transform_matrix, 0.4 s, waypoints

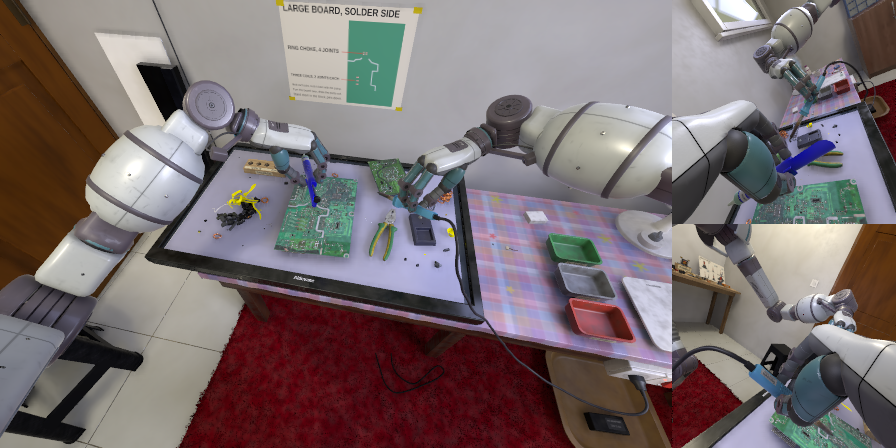R 648 -189 859, -29 36 -88, -17 89 42, 13, tips 20 42 152, 31 75 154, 6 76 155. L 716 63 879, 4 -26 -96, -22 94 -26, 19, tips 21 -39 153, 30 -80 154, 6 -77 154. Base. Head 0 52. Camera 231 0 1314, 62 0 -78, 0 -100 0
right matrix: -0.941 -0.172 -0.291 0.648 -0.275 0.890 0.364 -0.189 0.196 0.422 -0.885 0.859; gripper: 0.013; thumb: 0.020 0.042 0.152; index: 0.031 0.075 0.154; middle: 0.006 0.076 0.155
left matrix: -0.976 -0.216 0.036 0.716 -0.218 0.941 -0.260 0.063 0.022 -0.262 -0.965 0.879; gripper: 0.019; thumb: 0.021 -0.039 0.153; index: 0.030 -0.080 0.154; middle: 0.006 -0.077 0.154
base: 0.000 0.000 0.000
head: -0.001 0.902

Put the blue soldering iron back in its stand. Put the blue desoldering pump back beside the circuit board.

right matrix: -0.945 0.113 -0.307 0.642 -0.086 0.821 0.565 -0.223 0.316 0.560 -0.766 0.869; gripper: 0.000; thumb: 0.025 0.070 0.141; index: 0.029 0.055 0.147; middle: 0.007 0.065 0.150
left matrix: -0.992 0.005 0.128 0.683 -0.004 0.998 -0.069 0.098 -0.128 -0.069 -0.989 0.868; gripper: 0.004; thumb: 0.021 -0.053 0.149; index: 0.029 -0.073 0.152; middle: 0.006 -0.070 0.152
